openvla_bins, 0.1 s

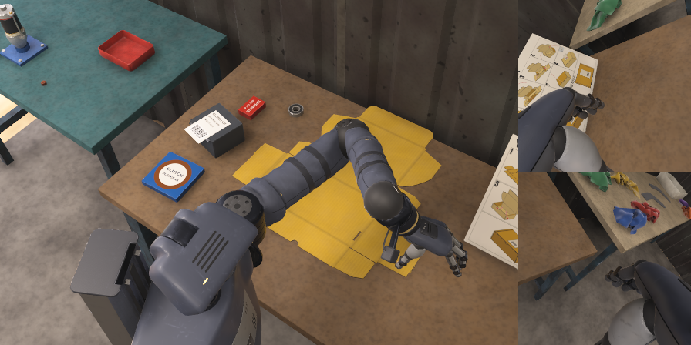R 285 488 1052, 9 63 77, 98 8 -18, 96, tips 15 -12 123, 21 106 124, 4 106 125, -13 107 122, -28 104 102. L 350 195 1286, 9 63 77, -98 -8 18, 96, tips 15 12 123, 21 -106 124, 4 -106 125, -13 -107 122, -28 -104 102. Base. Camera 1370, -9 -63 -77

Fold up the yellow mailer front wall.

128 128 128 128 128 128 255 128 128 128 128 128 128 128 128 128 128 128 128 128 128 128 128 128 128 128 128 128 255 128 128 128 128 128 128 128 128 128 128 128 128 128 128 128 128 128 139
